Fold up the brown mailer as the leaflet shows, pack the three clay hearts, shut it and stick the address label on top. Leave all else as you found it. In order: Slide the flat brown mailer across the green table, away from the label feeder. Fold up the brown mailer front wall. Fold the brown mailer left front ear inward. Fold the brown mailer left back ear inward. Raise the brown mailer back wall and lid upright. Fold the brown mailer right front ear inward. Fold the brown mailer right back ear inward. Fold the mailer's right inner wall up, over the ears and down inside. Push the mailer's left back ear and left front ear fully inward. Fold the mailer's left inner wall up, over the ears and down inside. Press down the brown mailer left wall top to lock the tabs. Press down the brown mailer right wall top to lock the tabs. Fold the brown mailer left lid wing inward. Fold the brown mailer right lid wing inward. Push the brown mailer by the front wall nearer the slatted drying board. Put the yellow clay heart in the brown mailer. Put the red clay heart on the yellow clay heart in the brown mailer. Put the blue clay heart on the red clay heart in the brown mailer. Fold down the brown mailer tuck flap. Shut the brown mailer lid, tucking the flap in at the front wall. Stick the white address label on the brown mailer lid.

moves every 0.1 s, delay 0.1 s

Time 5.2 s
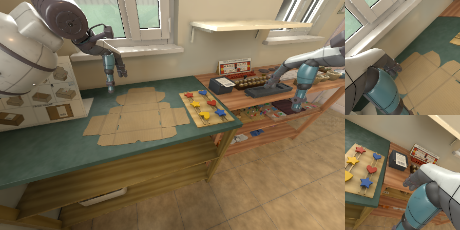C542 R592557339499600500501500600119t521486652i530630654m506630655e660493219 L436557367500600501499501400119t522514652i530370654m506370654e352556283 E501541

hold
B497498503
B489493511
B478485521
B467477532
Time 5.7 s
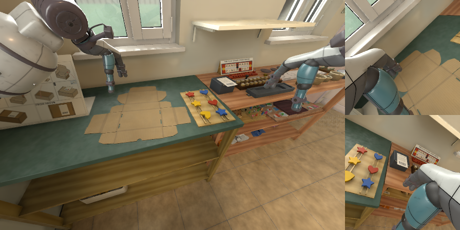C542 R592557339499600499501501600119t521486652i530630654m506630655e659492218 L436558367500600500499500400119t522514652i530370654m506370654e353556285 E501542

B459471540
B453466547
B449463550
B448462551
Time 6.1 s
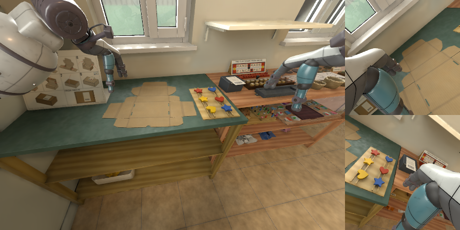C542 R592557339499600500501500600119t521486652i530630654m506630655e660492219 L436557367500600500499500400119t522514652i530370654m506370654e352556283 E501541

B451464549
B455468545
B461473539
B470479530
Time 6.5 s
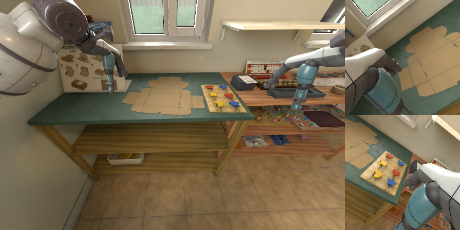C542 R591557339499600500501500600119t521486652i530630654m506630655e659493220 L436557368500600501499501400119t522514652i530370654m506370654e352556283 E501541

B481486520
B491493509
hold
hold
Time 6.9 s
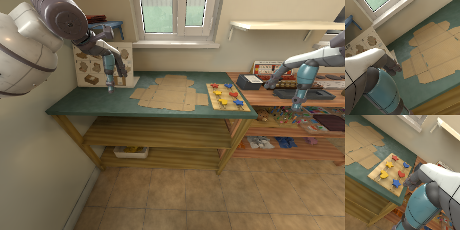C542 R592557339499600500501500600119t521486652i530630654m506630655e659493219 L436557368500600501499501400119t522514652i530370654m506370654e352556283 E501541

hold
hold
hold
hold
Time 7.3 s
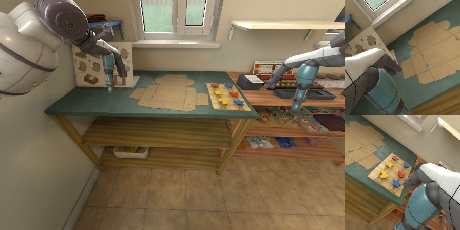C542 R592557339499600500501500600119t521486652i530630654m506630655e660493219 L436557367500600501499501400119t522514652i530370654m506370654e352556283 E501541

hold
hold
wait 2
E497495
E490480
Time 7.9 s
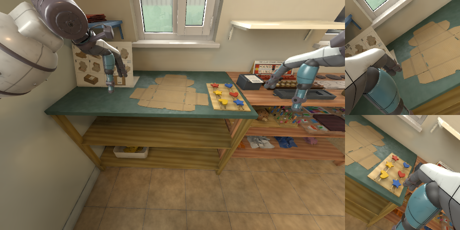C542 R591557339499600500501500600119t521486652i530630654m506630655e660493219 L436557367500600500499500400119t522514652i530370654m506370654e352556282 E501541

E483464
E481461
hold
hold
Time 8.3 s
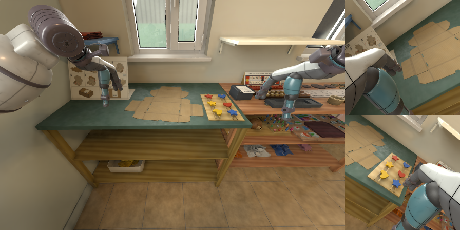C534 R584560344499600500494500600119t521486652i530630654m506630655e660496229 L427560362500600500506500400119t522514652i530370654m506370654e348559272 E497533

hold
hold
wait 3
Rt500499500i500501500
Rt500493497i500508496m500504498
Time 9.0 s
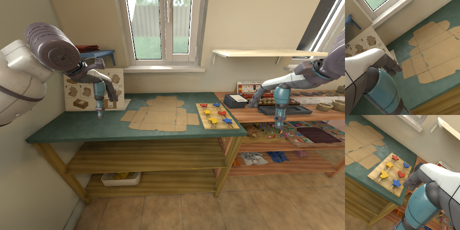C533 R583561345499600500494500600119t521486652i530630654m506630655e660496230 L426561361500600500507500400119t522514652i530370654m506370654e348560270 E497533

Rt500483492i500519489m500514492
Rt500476485i500525483m500520486
Rt503477482i500522482m500520484
Rt498487488i500513487m500517485
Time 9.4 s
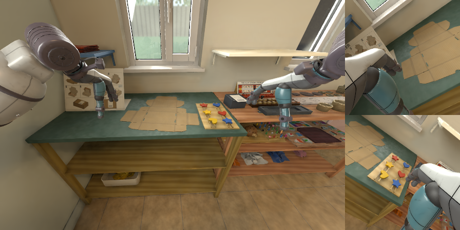C533 R583561345499600500494500600119t522462638i530653638m506650641e660496230 L426561361500600500507500400119t522514652i530370654m506370654e348560270 E497533

Rt499495493i500507492
Rt499498496
Rt500499498
Rt500499499
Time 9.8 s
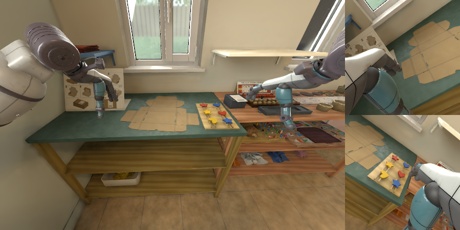C533 R583561345499600500494500600119t521456630i530660630m506660632e660497230 L426561361500600500507500400119t522514652i530370654m506370654e348560270 E497533

R493499496502497503500t500503502i500497503m500497503 L500502505501501500500t500498501i500502501m500503500
R475497485506491511500t500506506i500493507m500493506 L501507518502502500500t500494501i500506501m500506500
R461497477509486518500t500509510i500490509m500491509 L502511528503503500500t500491501i500509501m500509500
R461498477510485520500t500511509i500489509m500490509e522580486 L503512530504503499500t500490501i500510500m500510500
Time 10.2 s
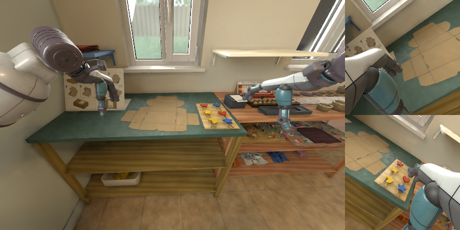C533 R571559339482598508481489598119t521463638i530652638m506652639e665511226 L426564369500600503504503400107t522506653i530379655m506378654e350562272 E497533

R464500481510486519500t500512508i500489509m500489509e516585492 L502511528504503499500t500490500i500509500m500511500
R469505490511488517500t500510505i500489508m500489508e510591498 L501510526504502500500t499490500i500509500m500511500
R477512500513491515500t500506504i500489508m500489508e502590500 L500509525504502500500t499490500i500510500m500511500
R484518507513493514500t500503502i500489507m500489507e497583497 L500509524504502500500t500489500i500511500m500510500
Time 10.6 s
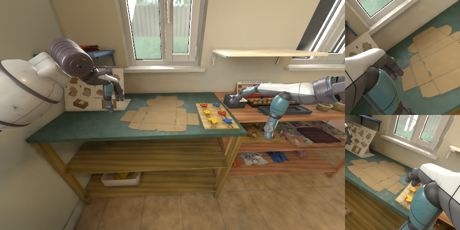C533 R560560336461590518471470591119t521474645i530640648m506640649e670546224 L426567379500600507501507400084t521495653i530390655m506390654e353564275 E497533

R491526519516496514500t500502501i500489506m500489505e492581493 L501510526504503499500t500498500i500499500m500501500
R495536532521498515500t500503502i500493504m500494503e485583493 L502512530505504499500t501491500i500505500m500503500
R496538541519500513500t500505503i500495502m500495501e482573502 L501513531505503499500t500501500i500502500
R494532543513502508500t500508505i500495502m500496501e479560516 L502512529504503500500t500497500m500505500
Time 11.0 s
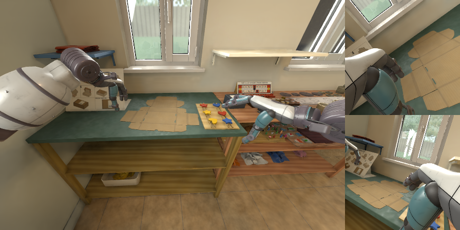C533 R556572348444574537477443579119t521479648i530629654m506630654e665577223 L427572391502599513496513401070t522487654i530396655m506395654e356568278 E497533

R491523543509503503500t500510505e475556527 L501510527504503500500t500498500i500504500m500504500
R488517541504504499500t500504501i500499500m500498500e469556536 L500509524504502499500t500488499i500507499
R486511541500505497500t500513502i500492502m500494500e467547543 L501510523504502499500t500501500i500501500
R485506542498506495500t500503501i500501500m500499500 L501509523504502500500t500501500i500501500
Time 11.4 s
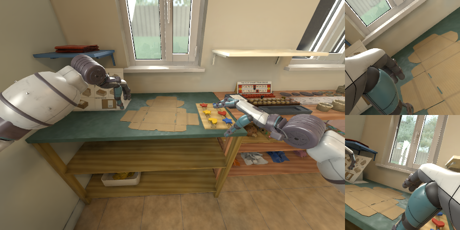C533 R551579365445571544481437576117t521487651i530623655m506625654e653598237 L427576402503598517492517402061t522481653i530401654m506399655e359570281 E497533

R484507546497507493500t500503502m500501500 L500510526504503500500i500499500
R482507550497507492500 L501511528504503499500
R480508555496508491500t500499500 L501512531504503499500
R478508559495509491500 L501513533505503499500e512504510
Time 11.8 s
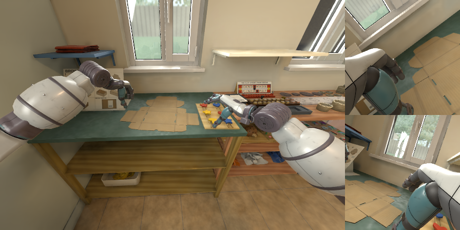C533 R543583388458579545482444581116t521490653i530626655m506626654e638607260 L428581415504597522488522403064t522484653i530400654m506399655e364573285 E497533

R477508561495509491500 L502513535506504499500
R478508562496509490500 L501513535506504499500
R478509562496509490500 L502513534505503500500
R478509561495509490500 L501513534505503500500
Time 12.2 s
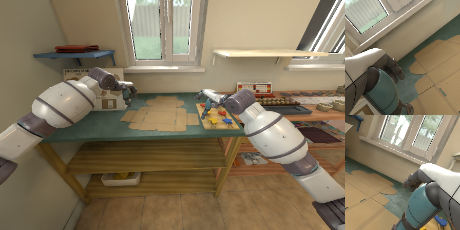C533 R535587411472585544484451586115t521490653i530626655m506626654e617607285 L428586428506596527483528405064t522484653i530400654m506399655e371575291 E497533

R479508561495509490500 L502513534505504499500
R479508562496509490500 L501513535505504499500
R479509562496509490500e447475545 L501513535506503499500e520501515
R479509561496509490500e446470542 L501513534506503500500
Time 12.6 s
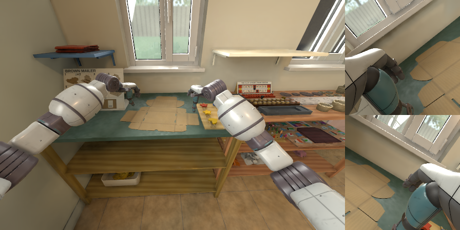C533 R525591436488591539488460591116t521490653i530626655m506626654e594599305 L429591443509594533478534408064t522484653i530400654m506399655e380576297 E497533

R486506543497507493500e460476529 L501509524504502500500
R494502519 L501503511
R503500503501502499500
hold
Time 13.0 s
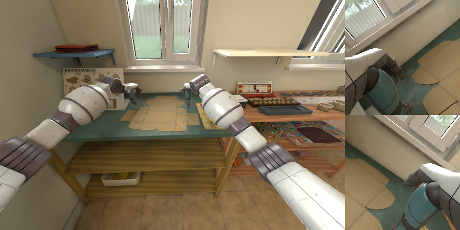C533 R521593447496593537491463593116t521490653i530626655m506626654e584593312 L429594449509593536477537410064t522484653i530400654m506399655e384575300 E497533

hold
hold
R501502501 L500501501
R501501502 L500501501
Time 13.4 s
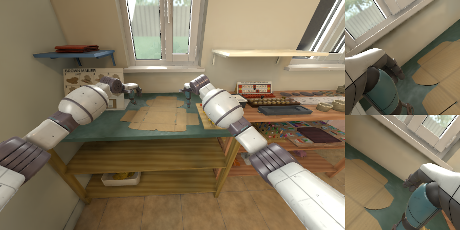C533 R522593447496593537491463592116t521490653i530626655m506626654e584593312 L429594449509593536477537410064t522484653i530400654m506399655e384575300 E497533

R501501502 L500500501
hold
hold
hold
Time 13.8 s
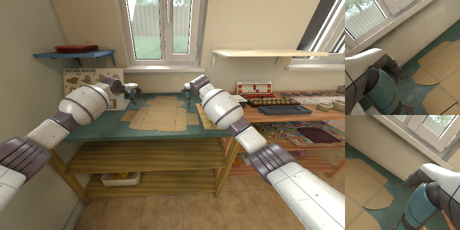C533 R522593448496593537491463592116t521490653i530626655m506626654e584593312 L429594450509593536477537410064t522484653i530400654m506399655e384575300 E497533

hold
Le505509500
Le511517500
Le515521501
R501500500 Le516520501
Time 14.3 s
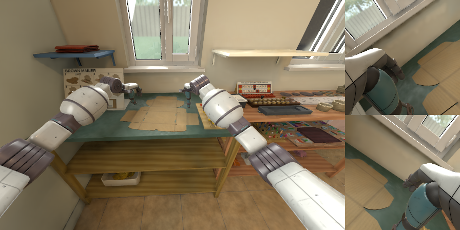C533 R522593448496593537491463592116t521490653i530626655m506626654e584593312 L429594450509593536477537410064t522484653i530400654m506399655e388581300 E497533

Le518520501
Le519519501
Le519517502
Le515513501
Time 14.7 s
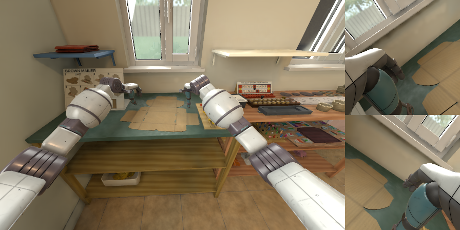C533 R522593448496593537491463592116t521490653i530626655m506626654e584593312 L429594450510593536477537410064t522484653i530400654m506399655e395589301 E497533

L499500501
hold
hold
hold
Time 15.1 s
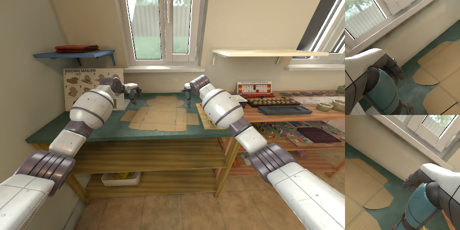C533 R522593448496593537491463592116t521490653i530626655m506626654e584593312 L429594450509593536477537410064t522484653i530400654m506399655e397590301 E497533

R501511501 L502512500501500500500
R502522501 L503524500
R502526501 L502529500
R501519500 L501521500
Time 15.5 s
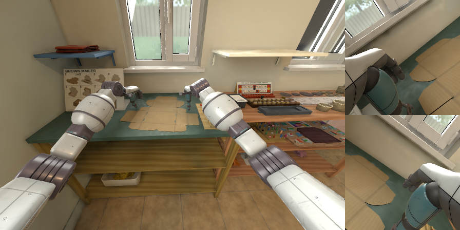C533 R523600448496593537491463592116t521490653i530626655m506626654e584596310 L430601450509593537477538410064t522484653i530400654m506399655e398594300 E497533

R497509494 L503511493
R493505489 L505507487
R493505490 L504506487t501504500
R496505492t502497499 L501506488t501506500
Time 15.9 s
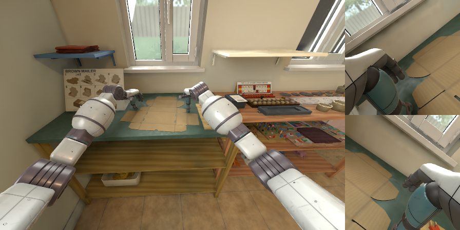C533 R521601445496593537491463592113t519493654i530626655m506626654e584599310 L431603446509592537477538410059t521479653i530400654m506399655e396597297 E497533

R496505489500499500500t503495499 L498505484500498500500t501508501
R496505484501497500500 L497505477500497500500t501510501
R495505479501497500500t504492498 L495505469500497499500t501511501
R494505475500497500500e516510488 L494505464499497499500t501512501
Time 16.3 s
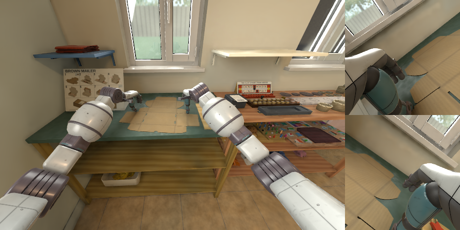C533 R520601439495593537488463592113t521493654i530626655m506626654e587601307 L430603437508592538480538410059t522479653i530400654m506399655e391603291 E497533

R492505473500496500500t503492498 L494506460499496500500t501513500
R493505472500495500500 L494506458499496500500t500513500
R494505472500496500500t502494498 L494506458499496500500t500514500
R493505473500496500500 L494506461499497500500t499514500
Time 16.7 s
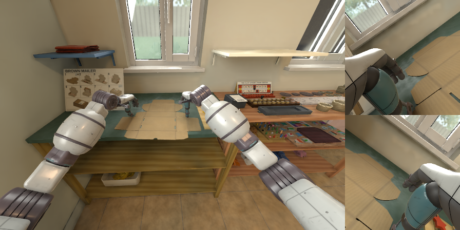C533 R517601427493593536483463591116t523489653i530626655m506626654e593604302 L427603420506592538485538409061t522482653i530400654m506399655e382611279 E497533

R494505477500497500500t501495498 L495507466500497500500
R495505481500497501500 L496507472500497500500t499514500e485508477
R496505486t500495499 L498507480499498500500e489505484
R497505491501499500500t500496499 L498507487
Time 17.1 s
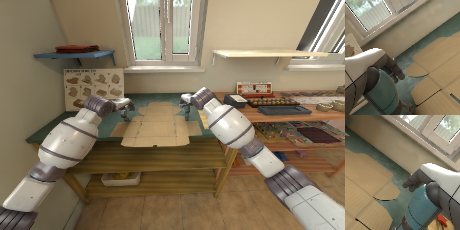C533 R514601418491593536479463591117t522489652i530626655m506626654e597607299 L426603408505592538489539408063t522483653i530400654m506399655e377614271 E497533

Rt500498499 L499508494t499513500
R499503499500499500500 L501504496t499514500
R498489500499494500500t501498499 L505487491501500500500t498514500
R495475499497489499500t502501500 L511470481504501500500
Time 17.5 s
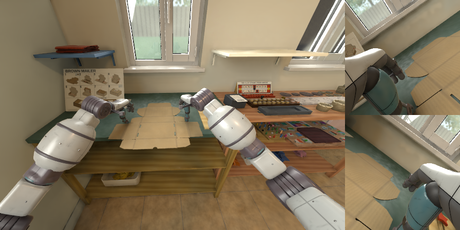C533 R514600417491593535476464590118t522488652i530626655m506626654e598606299 L426601405505592538489538408071t521492653i530400654m506399655e376614269 E497533

R493475498495482499500t500502501 L520469464508502499500t500502500
R490488495493477498500e507475512 L528483449510502498500t501492500
R489500496492474498500e503478511 L533496443511502498500t501489500
R488504497491474499500e496480513 L534499444511502498500
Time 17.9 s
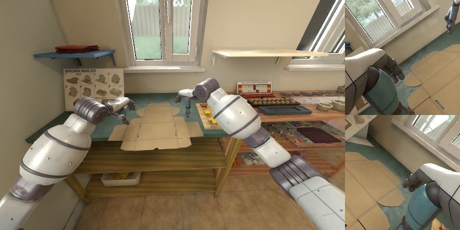C533 R510594416485596523449473581116t522490652i530626655m506626654e600596304 L437592388507586550488551415069t521489653i530400654m506399655e373620258 E497533

R488505497490474499500 L534499443511502498500
R487504497491473499500 L534499442511503498500t500498500
R487503497491473499500 L534498442511503498500
R487504496491474498500 L534500443511502498500
